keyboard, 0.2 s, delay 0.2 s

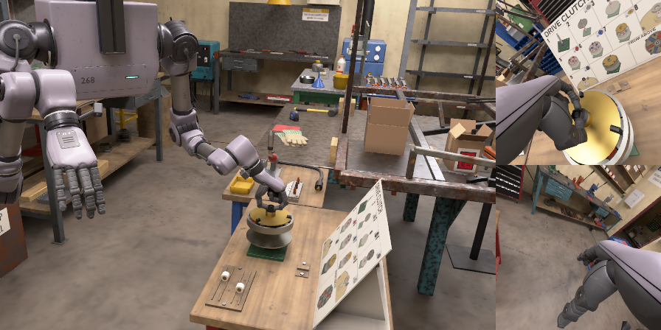R -300 378 771, 0 100 0, 58 0 -82, 96, tips 15 -12 123, 26 105 124, 5 106 125, -16 106 122, -40 102 103. L 101 632 1248, 0 100 0, -100 0 -3, 6, tips 16 -30 108, 22 -59 108, 5 -44 67, -11 -40 59, -27 -38 54. Base. Camera 778, 1 36 93, 100 -4 0

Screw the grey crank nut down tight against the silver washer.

L> s2 e23 x6 thumb 0 2 1 middle 0 -1 -1 ring 0 -1 -1 little 0 -1 -1
